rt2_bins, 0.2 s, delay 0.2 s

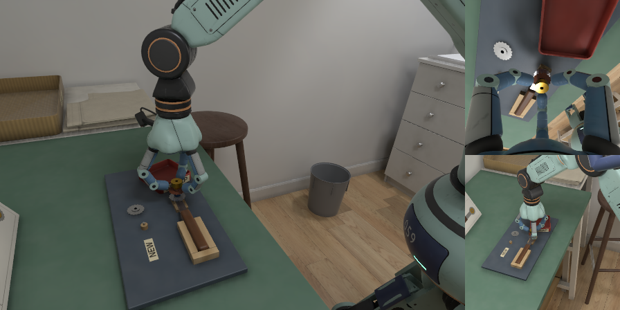R 544 -5 51, 0 1 -100, -90 -44 0, 32, tips 0 -24 133, 21 12 133, -21 12 133. Base. Camera 426 492 396, 3 -88 -48, -100 -5 4

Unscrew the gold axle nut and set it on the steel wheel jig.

0 128 128 128 128 128 128 217 128 130 128 126 127 128 130 127 128 128 128 128
